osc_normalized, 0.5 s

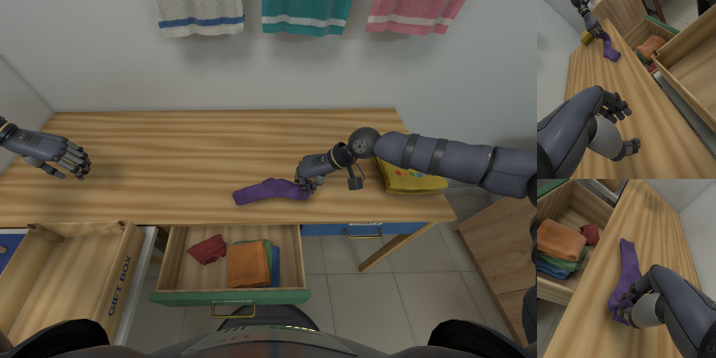R 488 -116 844, 0 0 -100, 16 99 0, 0, tips 14 37 125, 20 50 126, 5 49 124, -13 47 121, -28 49 110. L 477 535 928, 0 -1 -100, -1 100 -1, 40, tips 15 -19 124, 21 -74 125, 4 -74 125, -12 -75 122, -27 -77 109. Base. Head 0 54. Camera 123 0 1404, 58 0 -81, 0 -100 0

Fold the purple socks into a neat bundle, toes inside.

[0.011, 0.049, 0.034, -0.046, 0.000, -0.001, 1.00, 0.000, 0.000, 0.000, 0.000, 0.000, 0.000, 0.000, 0.000, 0.000, 0.000, 0.000, 0.000, 0.000, 0.000, 0.000, 0.000, 0.000, 0.000, 0.000, 0.000, 0.000, 0.17, 0.000, 0.000, 0.000, 0.000, 0.000, 0.000, 0.000, 0.000, 0.000, 0.000, 0.000, 0.000, 0.000, 0.000, 0.000, 0.000, 0.000, 0.000, 0.000, 0.000]
